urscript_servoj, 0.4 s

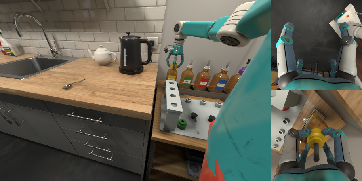R joints 24 65 -2 50 59 -92 40, 387 -713 199, 0 -1 -100, 38 -93 1, 37, tips 0 -26 123, 24 0 123, 0 24 123, -26 0 123. L joints 66 59 -59 89 -96 92 -48, 507 315 291, 0 0 -100, 0 -100 0, 126, tips 0 73 123, 73 0 123, 0 -73 123, -73 0 123. Torso joints 561. Base. Head -47 33. Camera 137 -65 415, 57 -61 -54, -73 -68 0
servoj([0.4220, 1.1369, -0.0411, 0.8787, 1.0332, -1.6033, 0.7064]) # right
rq_move(180) # right
set_thumb([0.000, -0.026, 0.123]) # right
set_index([0.024, 0.000, 0.123]) # right
set_middle([0.000, 0.024, 0.123]) # right
set_ring([-0.026, 0.000, 0.123]) # right
servoj([1.1481, 1.0290, -1.0355, 1.5525, -1.6688, 1.5971, -0.8396]) # left
rq_move(0) # left
set_thumb([0.000, 0.073, 0.123]) # left
set_index([0.073, 0.000, 0.123]) # left
set_middle([0.000, -0.073, 0.123]) # left
set_ring([-0.073, 0.000, 0.123]) # left
set_torso([0.561])
set_base([0.000, 0.000, 0.0000])
set_head([-0.8214, 0.5751])

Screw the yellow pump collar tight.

servoj([0.4232, 1.1366, -0.0404, 0.8791, 1.0321, -1.6025, 0.7221]) # right
rq_move(208) # right
set_thumb([0.000, -0.025, 0.122]) # right
set_index([0.022, 0.000, 0.122]) # right
set_middle([0.000, 0.022, 0.122]) # right
set_ring([-0.023, 0.000, 0.122]) # right
servoj([1.1478, 1.0287, -1.0356, 1.5514, -1.6688, 1.5969, -0.8406]) # left
set_base([0.000, 0.000, 0.0002])
